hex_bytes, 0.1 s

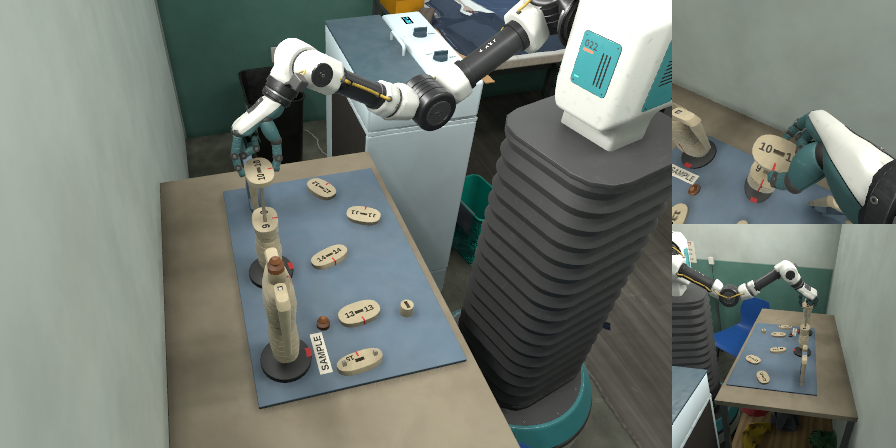R -156 664 881, 8 94 -33, -96 -1 -26, 35, tips 15 12 124, 15 79 125, 6 45 62, -10 42 56, -22 41 51. Base. Camera 979, 0 68 73, 100 0 0

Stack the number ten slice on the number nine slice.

7F67FD817800800800CB4800800800800800800800800800800800800800800800800800800
